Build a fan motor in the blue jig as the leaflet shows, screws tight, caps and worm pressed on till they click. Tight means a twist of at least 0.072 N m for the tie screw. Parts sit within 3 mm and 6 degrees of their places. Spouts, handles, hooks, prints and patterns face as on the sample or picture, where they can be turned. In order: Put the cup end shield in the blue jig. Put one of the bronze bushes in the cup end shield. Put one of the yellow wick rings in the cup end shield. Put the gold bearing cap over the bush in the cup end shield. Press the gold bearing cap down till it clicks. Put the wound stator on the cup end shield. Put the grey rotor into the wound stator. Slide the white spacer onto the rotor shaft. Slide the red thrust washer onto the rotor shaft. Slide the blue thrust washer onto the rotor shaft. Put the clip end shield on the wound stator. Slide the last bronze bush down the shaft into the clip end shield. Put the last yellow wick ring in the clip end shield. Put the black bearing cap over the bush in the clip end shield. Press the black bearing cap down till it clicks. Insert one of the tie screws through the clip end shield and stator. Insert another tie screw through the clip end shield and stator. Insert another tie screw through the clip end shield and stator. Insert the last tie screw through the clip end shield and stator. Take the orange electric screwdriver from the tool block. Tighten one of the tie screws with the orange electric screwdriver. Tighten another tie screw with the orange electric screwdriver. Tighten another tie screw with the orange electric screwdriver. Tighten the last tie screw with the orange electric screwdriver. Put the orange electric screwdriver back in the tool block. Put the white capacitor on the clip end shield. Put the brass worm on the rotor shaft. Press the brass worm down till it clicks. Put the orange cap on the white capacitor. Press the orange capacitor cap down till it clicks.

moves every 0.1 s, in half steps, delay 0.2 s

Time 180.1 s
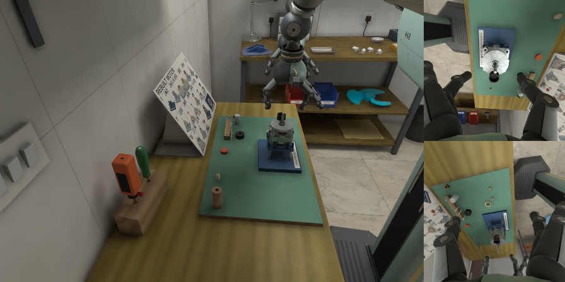C536 R568595491495598483597500474126t500425645i523603629m500574647r477603629e625509551 L553599433501600503401500513084t500552645i523398630m500450647r477398629e549500362

R490498500502502499500t500510500m500490500 L502478433503496500500t500490500m500510500e506486429
R482504503502504499500t500511500m500490500 L502480406507494500500t500490500m500511500e511490394
R475510503502506499500t500510500m500490500 L501482387509492499500t500492500m500512500e519500367
R467516506503506500500t500508500m500489500 L501486377509492499500t500494500m500506500e531510356
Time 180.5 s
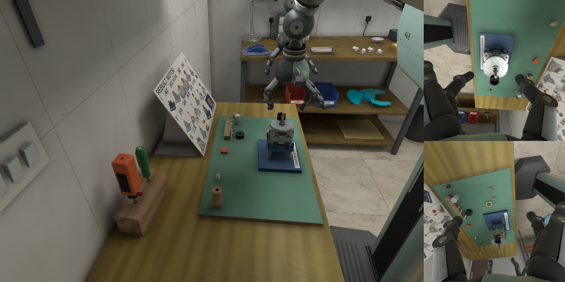C536 R566596492496599483596500473114t500433645i523603629m500565647r477603629e623509551 L553596423500600504401500511070t500546645i523398630m500458647r477398629e551497347

R463524509503508500500t500506500m500489500 L500490375509492499500t500493500m500505500e545518348
R461526510503512500500t500506500m500489500 L500494382510490500500t500496500m500504500e557528359
R459528512504514499500t500506500m500489500 L502496391507492500500t500495500e563534375
R458530513504516499500t500507500m500489500 L503500400507494500500t500495500e569536390
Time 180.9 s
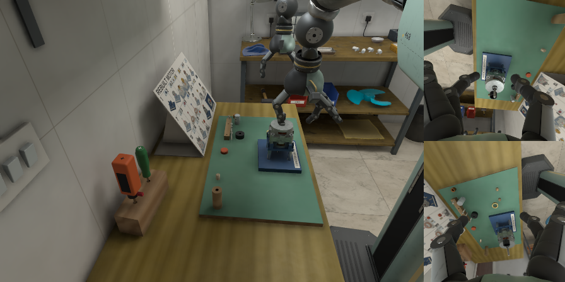C536 R558600494495599485595500468092t500442645i523603629m500552647r477603629e617510548 L553593396500599512400499504054t500538645i523398630m500466647r477398629e561501314

R458532513504516499500t500508500m500489500 L502504423504496499500t500494499i500501501m500509498r500501501
R458534513506516498500t500509500m500489500 L502506444502496499500t500499500i500499500m500501500r500499500
R458536513506516498500t500509499m500488499 L502508464t500499500m500499500
R458534513504518499500t500509499m500488499 L499508481
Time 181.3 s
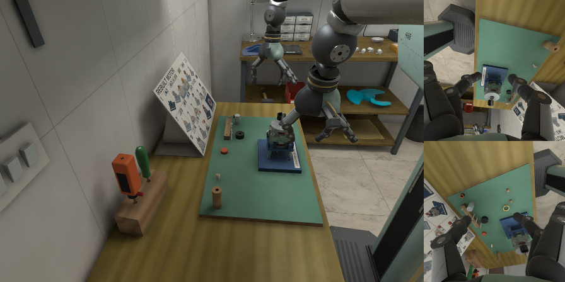C536 R549607496495599489590500457072t500449646i523603629m500539647r477603629e609512544 L554594376500599517400500500043t500533645i523398630m500472646r477398630e574508295

R460534513503518498500t500509500m500488500 L500504493
R462536515505518497500t500509500m500495500
R462536512506518498500t500510500m500496500
R463536509504518499500t500511500m500497500 L503498500501500502500
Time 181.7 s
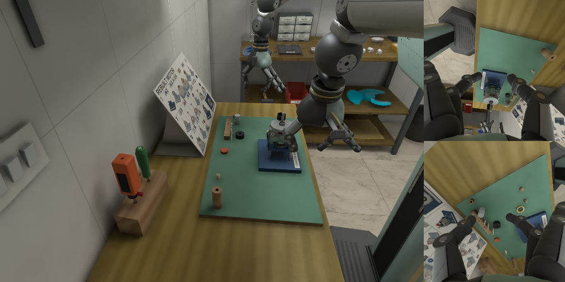C536 R539615499497600493583499445049t500459645i523603629m500526647r477603629e600516538 L553596373500599517400500499046t500533645i523398630m500470646r477398630e576510293

R463536509504516499500t500512500m500497500
R464536511503514498500t500506500m500499500
R468536510503512498500t500508498i500499501m500486496r500497502
R473534510503512498500t500502500i500500499m500499500r500499500
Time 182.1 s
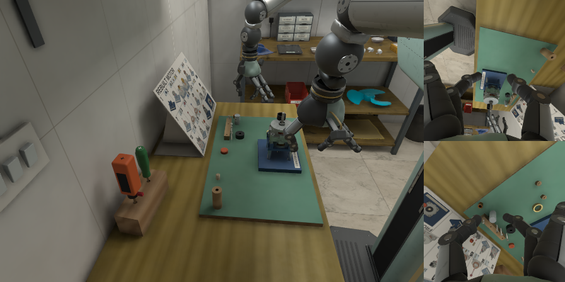C536 R530624501498600496576499435034t500470645i523603629m500523646r477603629e592521532 L553596373499599517400499499046t500533645i523398630m500470646r477398630e576510292

R476532507503510500500t500504500r500501500
R480530507503508500500t500506499i500499500m500495499r500501500
R486526505502506499500t500515495i500498501m500480492r500498502
R491522504t500501500i500504497m500503501r500501500
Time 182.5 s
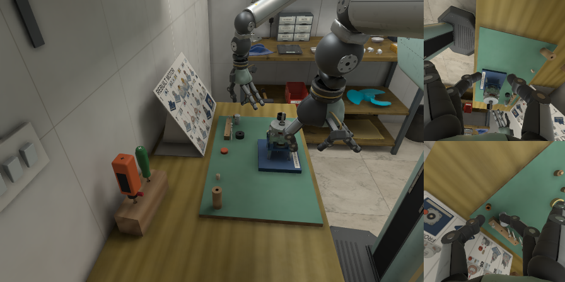C536 R524632503499600498570499428027t500474645i523600632m500519646r477602629e586527526 L553596373499599517400499499046t500533645i523398630m500470646r477398630e576510292

R495520503500502500500t500498501i500507494r500501499
R497516502
R498512501501502502500i500504496
R502510499i500501499
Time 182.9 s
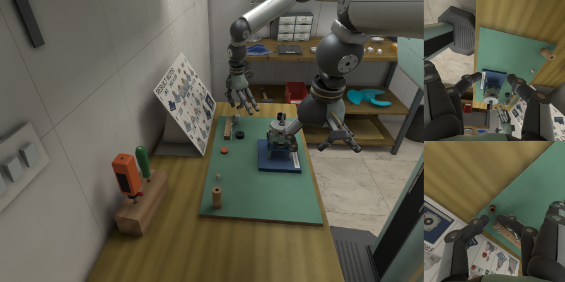C536 R521637504500600499568499426021t500479644i523601631m500518646r477602629e584530524 L553596373499599517400499499046t500533645i523398630m500470646r477398630e576510292

R503506500e492502489
R503504500 Le497498502
R501502502500500500500e493500493
Re494500492
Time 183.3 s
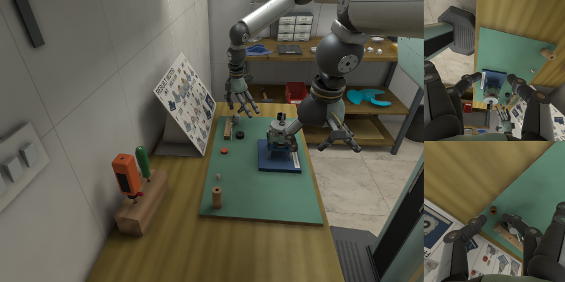C536 R521639504500600499567499426026t500477645i523603629m500521647r477603629e584531523 L553595373499599517400499499046t500533645i523398630m500469646r477398630e576509292

R500492500
hold
hold
hold
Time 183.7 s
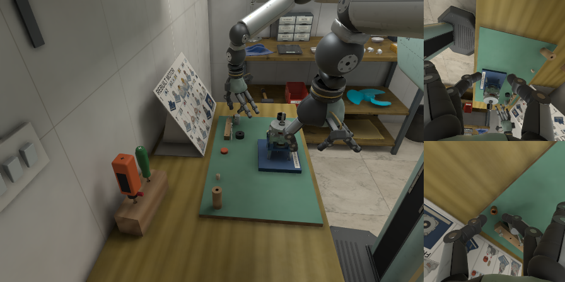C536 R521639504500600499567499426026t500477645i523603629m500521647r477603629e584530523 L553596373499599517400499499046t500533645i523398630m500469646r477398630e576510292

hold
hold
hold
R504498502
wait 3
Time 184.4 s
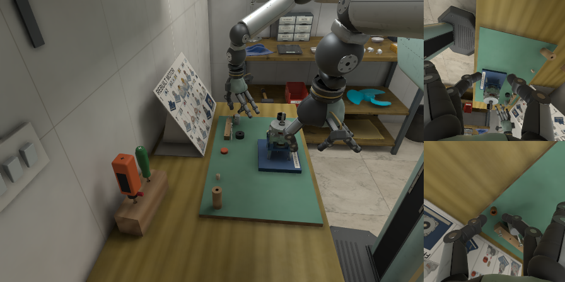C536 R521639504500600499567499426026t500477645i523603629m500521647r477603629e584530523 L553596373499599517400499499046t500533645i523398630m500469646r477398630e576510292

R503508500
R503516500
R503522500
R500522500
R502518499
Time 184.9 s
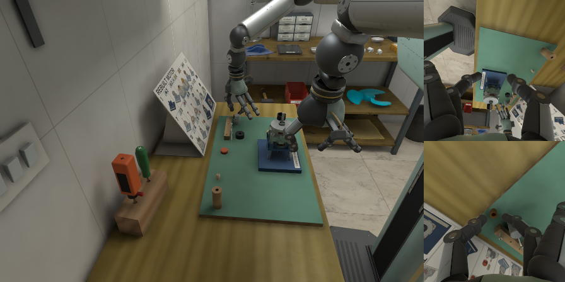C536 R521643504500600499567499426026t500477645i523603629m500521647r477603629e583532522 L553596373499599517400499499046t500533645i523398630m500469646r477398630e576510292

R503512500
hold
hold
hold
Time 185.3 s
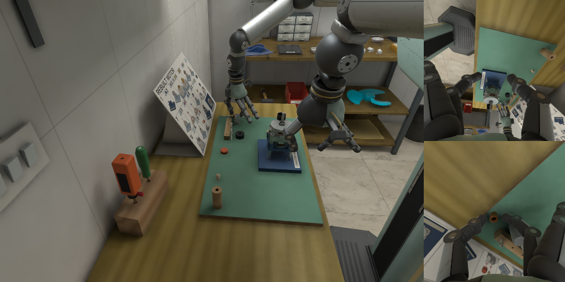C536 R521646504500600499567499426026t500477645i523603629m500521647r477603629e583534522 L553596373499599517400499499046t500533645i523398630m500469646r477398630e576510292

hold
hold
R502498499
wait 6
Rt500503501m500496500
Rt500504501m500495500
Rt500504500m500494500
Rt500506500m500494500
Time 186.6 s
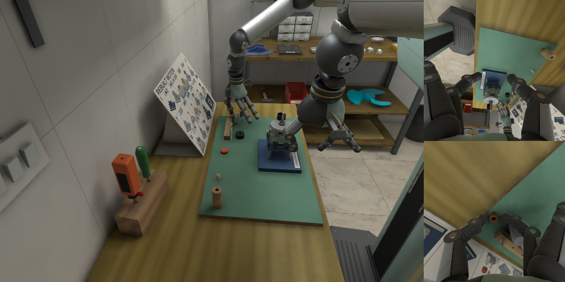C536 R521646504500600499567499426022t500479645i523603629m500519647r477603629e583534521 L553596373499599517400499499046t500533645i523398630m500469646r477398630e576510292

Rt500506500m500494500
Rm500494500
Rt500501500m500497500
Rt500503498i500498502m500494497r500498502
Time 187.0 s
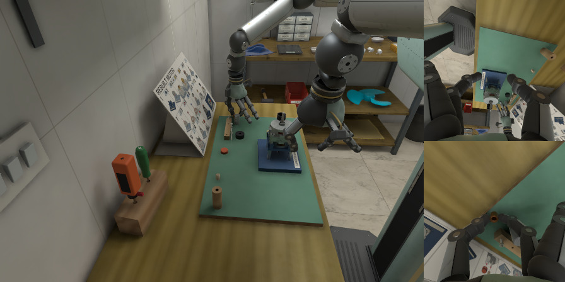C536 R521646504500600499567499426012t500484645i523603629m500514647r477603629e583534521 L553596373499599517400499499046t500533645i523398630m500469646r477398630e576510292

Ri500496504r500494505
Rt500506498i500495504m500493497
Ri500496504m500494498r500494505
Rt500505499i500496503r500494504
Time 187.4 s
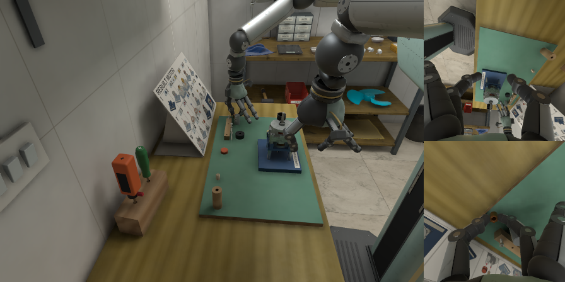C536 R521646504500600499567499426011t500484645i523600632m500513646r477598633e583534521 L553596373499599517400499499046t500533645i523398630m500469646r477398630e576510292

Ri500495503r500495504
R502490499
R502478499i500496503m500493498r500498502
R507460493
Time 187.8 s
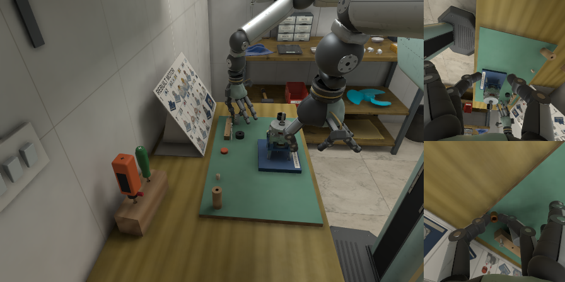C536 R521645504500600499567499426011t500484645i523594636m500513647r477593637e583534522 L553596373499599517400499499046t500533645i523398630m500469646r477398630e576510292

R514438478i500498502r500501499
R523420457r500503498
R533412435
R538412419r500501499
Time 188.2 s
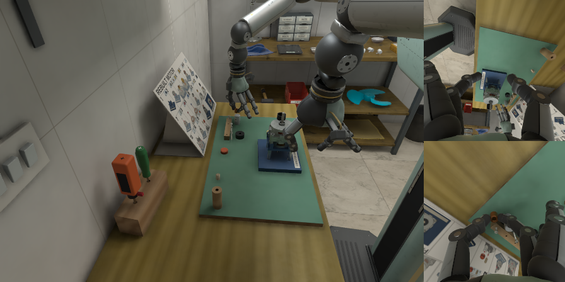C536 R523633499500600499567500426011t500484645i523592638m500513647r477593637e585526525 L553596373499599517400499499046t500533645i523398630m500469646r477398630e576510292

R543416411r500501499e499450488
R545426407500502500500
R545430404r500499501e490454473
R547434403e486444459
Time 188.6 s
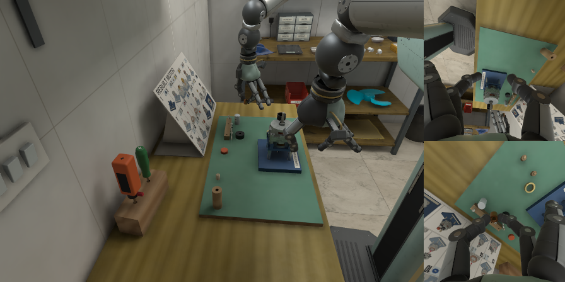C536 R532615480499600500567500426011t500484645i523591638m500513647r477595636e586516524 L553596373499599517400499499046t500533645i523398630m500469646r477398630e576510292

R547436401e484448453
R548442398r500501499e484444443
R549448397e485450440
R551454398e482466439
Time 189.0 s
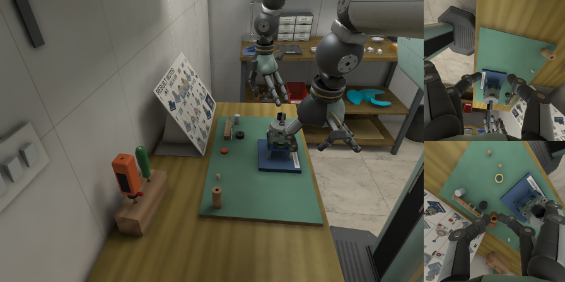C536 R542601458499600500567501426011t500484645i523591638m500513647r477594637e583503514 L553596373499599517400499499046t500533645i523398630m500469646r477398630e576510292

R546466409e481482445
R537482425
R528500446
R517512466
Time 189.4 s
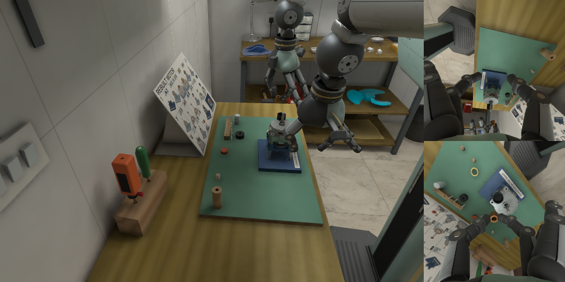C536 R552594437499600500567501426011t500484645i523591638m500513647r477592638e580498502 L553596372499599517400499499046t500533645i523398630m500469646r477398630e576510292

R509516489
R504512499
R504506502
hold
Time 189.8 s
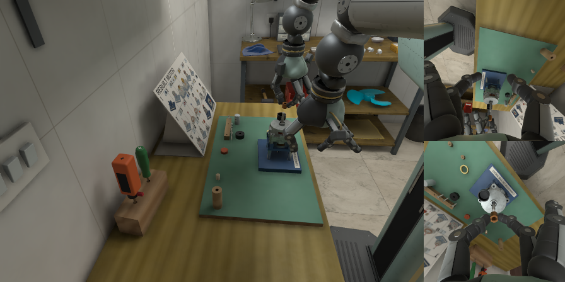C536 R554597432500600500567500426011t500484645i523591638m500513647r477592638e578500498 L553596373499599517400499499046t500533645i523398630m500469646r477398630e576510292

hold
hold
hold
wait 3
R501508504497500500500
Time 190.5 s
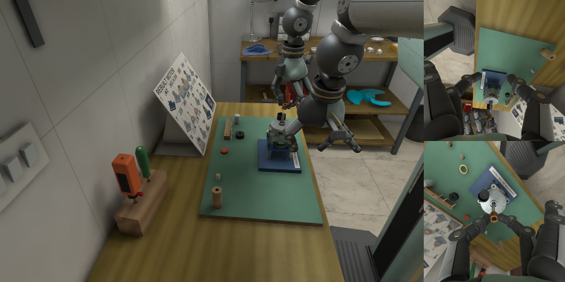C536 R554597432500600500567500426011t500484645i523591638m500513647r477592638e578500498 L553596372499599517400499499046t500533645i523398630m500469646r477398630e576510292

R501516504495500496500
R501516504495500496500
R501514502
R503510500
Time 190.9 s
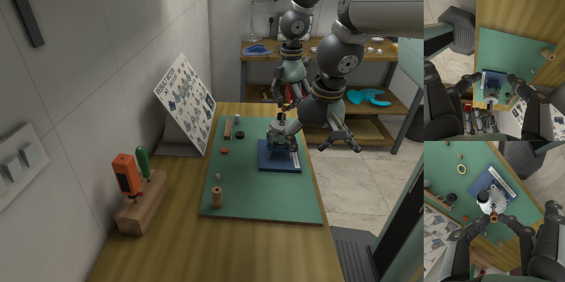C536 R554600433502600497567497426011t500484645i523591638m500513647r477592638e577502500 L553596373499599517400499499046t500533645i523398630m500469646r477398630e576510292

R503506500
hold
hold
R504500502
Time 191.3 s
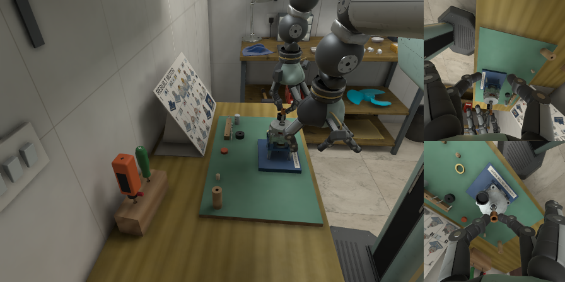C536 R553601433502600497567497426011t500484645i523591638m500513647r477592638e577504500 L553596372499599517400499499046t500533645i523398630m500469646r477398630e576510292

hold
hold
hold
R504502502
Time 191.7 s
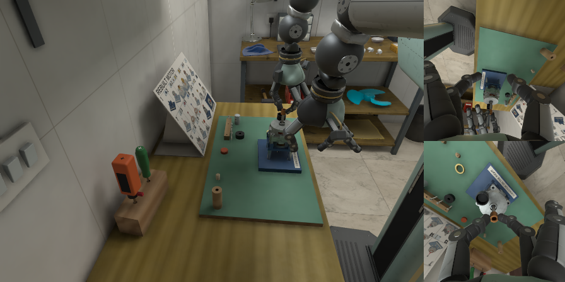C536 R554602433502600497567497426011t500484645i523591638m500513647r477592638e577504500 L553596373499599517400499499046t500533645i523398630m500469646r477398630e576510292

R502508503502500496500
R502516503504500492500
R501522502507500493500
R500524500507500493500
R502524499507500493500
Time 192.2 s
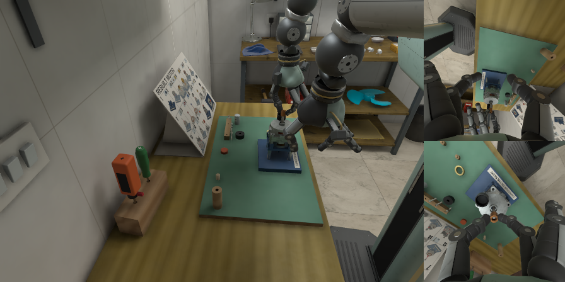C536 R554604433506600499567496426011t500484645i523591638m500513647r477592638e575506497 L553596373499599517400499499046t500533645i523398630m500469646r477398630e576510292

R503518500
R502510503
R502504503
R501502502
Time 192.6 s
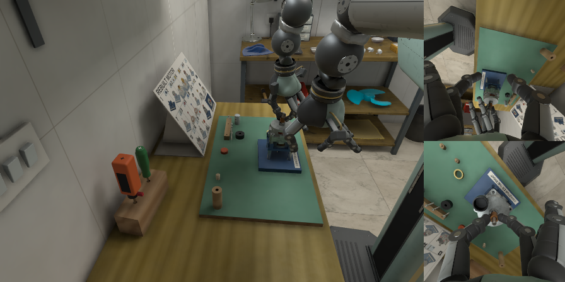C536 R553609433510599503566496425011t500484645i523591638m500513647r477592638e573508493 L553596372499599517400499499046t500533645i523398630m500469646r477398630e576510292

R500502500
hold
R502500499
R502500499
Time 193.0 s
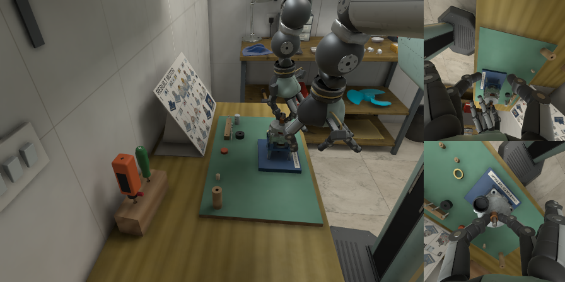C536 R553610433510599503566496425011t500485645i523591638m500513647r477592638e573509493 L553596373499599517400499499046t500533645i523398630m500469646r477398630e576510292

R504500502496500505500
R505500504493500507500
R506500505491500509500e508498526
R506500505491500509500
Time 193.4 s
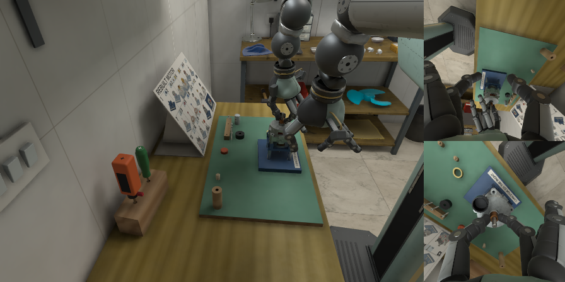C536 R553610433507600501567496425011t500485645i523591638m500513647r477592638e574509495 L553596372499599517400499499046t500533645i523398630m500469646r477398630e576510292

R505498504495500506500
hold
R503500500
R503500500
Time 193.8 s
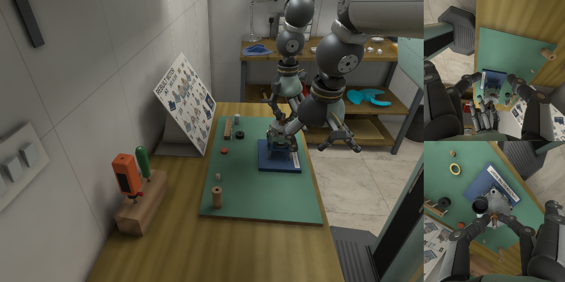C536 R554611433502600497567496426011t500485645i523591638m500513647r477592638e575509499 L553596373499599517400499499046t500533645i523398630m500469646r477398630e576510292

hold
hold
hold
hold
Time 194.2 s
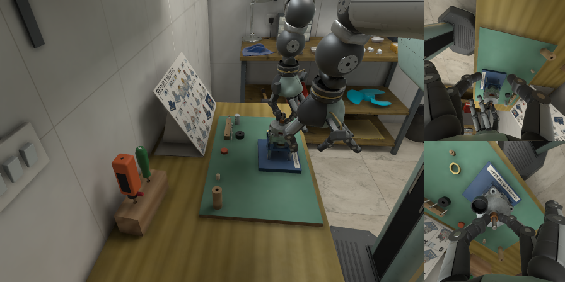C536 R554611433502600497567496426011t500485645i523591638m500513647r477592638e575509499 L553596372499599517400499499046t500533645i523398630m500469646r477398630e576510292

Rt500503499m500494498r500503498
Rt500501500m500498500r500501499
Rt500499500m500501500r500500501
hold
Rt500499500
Rt500499500m500501500
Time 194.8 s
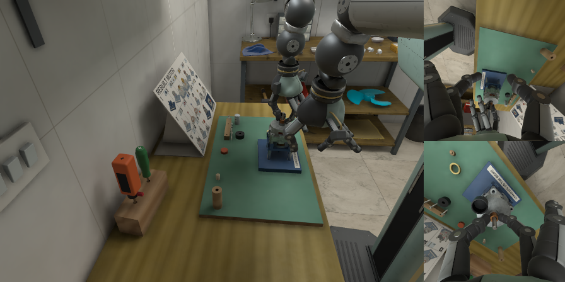C536 R554611433502600497567496426013t500484645i523591638m500514648r477593637e575509499 L553596372499599517400499499046t500533645i523398630m500469646r477398630e576510292

Rt500497500m500503500
Rt500495499i500504497m500505499r500504497
Rt500496499i500507494r500506495
Rt500498500i500509493r500508493
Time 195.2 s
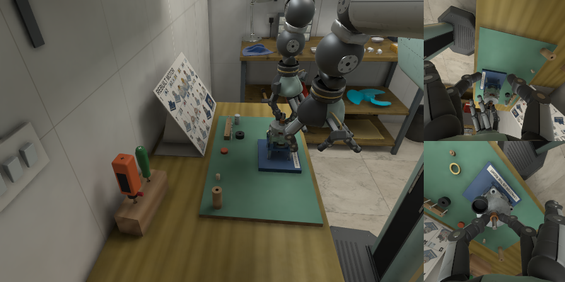C536 R554611433502600497567496426016t500482645i523591638m500516648r477592638e575509499 L553596372499599517400499499046t500533645i523398630m500469646r477398630e576510292

R503496500i500508494m500501500r500508494
R503488500r500508493
R502476503i500502498
R502460503i500501499
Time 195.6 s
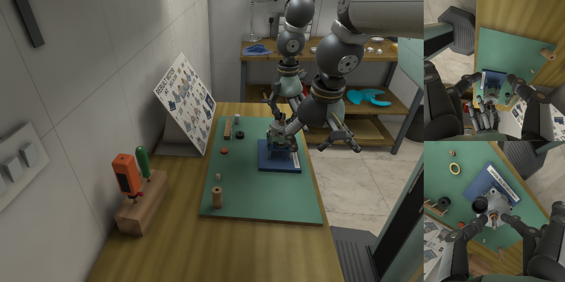C536 R554610433502600497567496426022t500479645i523601631m500519647r477598634e575508499 L553596373499599517400499499046t500533645i523398630m500469646r477398630e576510292

R503448500
R503456500
R503472500
R502486503
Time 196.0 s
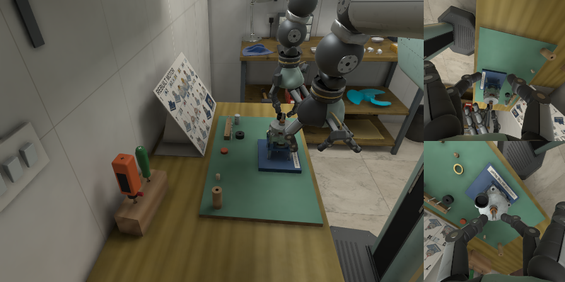C536 R554602433502600497567496426022t500479645i523602629m500519647r477602629e577503500 L553596373499599517400499499046t500533645i523398630m500469646r477398630e576510292

hold
hold
R503500500
hold
